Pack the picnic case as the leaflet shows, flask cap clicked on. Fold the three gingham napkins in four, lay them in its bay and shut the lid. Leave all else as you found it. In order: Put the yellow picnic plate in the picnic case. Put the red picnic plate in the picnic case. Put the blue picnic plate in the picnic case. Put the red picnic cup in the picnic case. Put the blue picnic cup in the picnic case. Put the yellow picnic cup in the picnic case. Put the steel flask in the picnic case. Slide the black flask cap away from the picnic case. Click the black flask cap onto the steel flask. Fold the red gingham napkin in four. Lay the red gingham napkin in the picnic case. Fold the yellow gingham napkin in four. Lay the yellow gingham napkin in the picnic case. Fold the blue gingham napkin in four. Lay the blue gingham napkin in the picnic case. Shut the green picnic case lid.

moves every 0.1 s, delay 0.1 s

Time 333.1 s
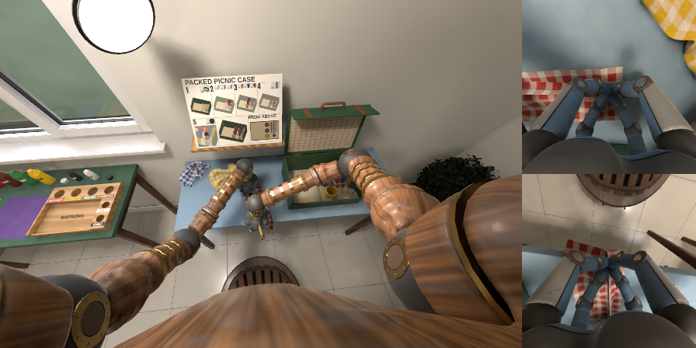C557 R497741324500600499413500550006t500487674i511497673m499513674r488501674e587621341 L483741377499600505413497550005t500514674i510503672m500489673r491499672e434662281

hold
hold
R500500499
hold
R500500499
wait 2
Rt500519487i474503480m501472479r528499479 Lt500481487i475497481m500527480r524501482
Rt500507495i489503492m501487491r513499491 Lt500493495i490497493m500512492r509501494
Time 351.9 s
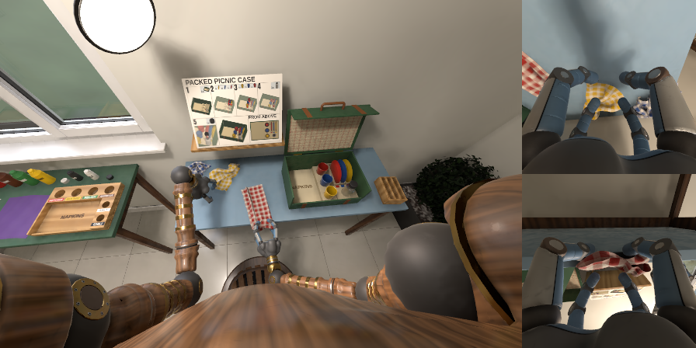C557 R507747325479511597429430493069t500453678i546500677m500541677r459500677e593666243 L425718363507597521419518444060t500539679i540500679m500460679r460500679e439671248

R499496497t500525489i481500492m500481491r518500491
R498494496t500523491i494501502m501494501r504501502
R497492496t500520492i496502502m501496502r502502503
R496492496t500519492i498502501m502498501r501502502
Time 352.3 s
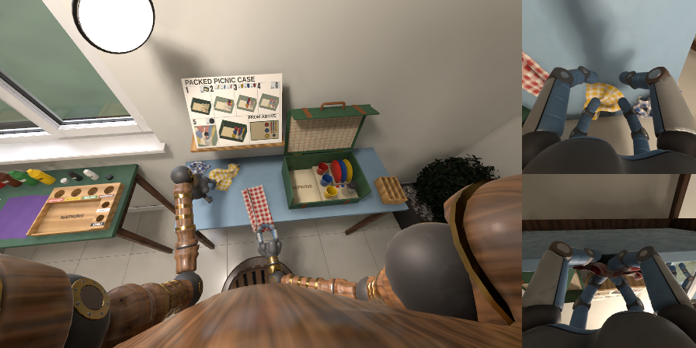C557 R508748324480512597430429494024t500467675i513498665m498511665r490498664e593666242 L425717363507597521419518444060t500539679i540500679m500460679r460500679e439671247

R497492496t500518493i499502501m502499501r500502502
Rt500518494i501502502m501501502r499502503
R498493497t500520492i498502501m501498500r501502501
Rt500522491i496501499m501495499r503502499
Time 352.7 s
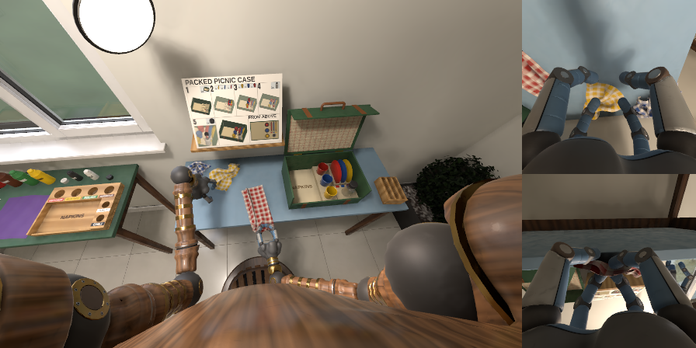C557 R508748323479512597430429494028t500465679i514499669m499513669r489498668e594666242 L425717363507597521419518444060t500539679i540500679m500460679r460500679e439671247

R498493498t500525488i492501496m501492496r507501496
R498492498t500526488i492501496m501491495r508501496
Rt500530485i488501492m501487492r511501493
R497491498t500535481i481502487m501480487r518502488
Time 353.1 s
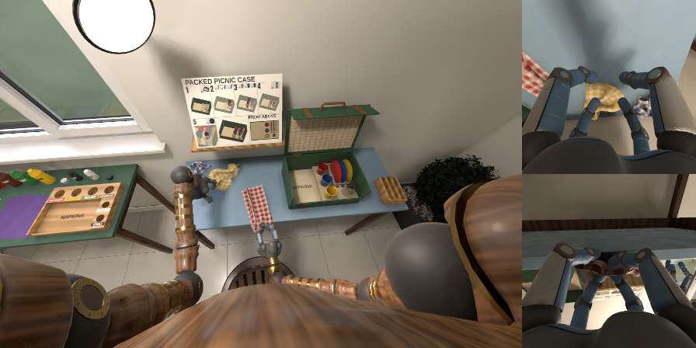C557 R508748323479512597430429494027t500465680i513498670m499512669r490498668e595665242 L425718363507597521419518444060t500539679i540500679m500460679r460500679e439671247

Rt500536480i480502486m501480486r519502487
R497490497t500537479i479504486m502480486r518504487
Rr519505487
Ri478505485m502481485r519505486
